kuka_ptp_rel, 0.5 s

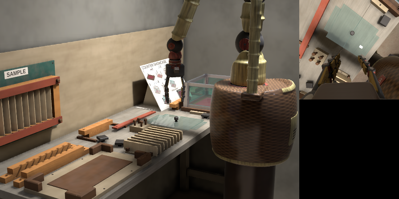R joints 7 -3 54 106 -2 23 55, 416 -51 1012, 0 -2 -100, -87 -50 1, 64. Torso joints 391. Base. Camera -380 1958 1556, 41 -88 -25, -91 -42 -1

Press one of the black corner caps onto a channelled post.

PTP_REL {A1 -12.69, A2 9.60, A3 3.17, A4 -7.55, A5 -0.19, A6 -5.10, A7 29.57}
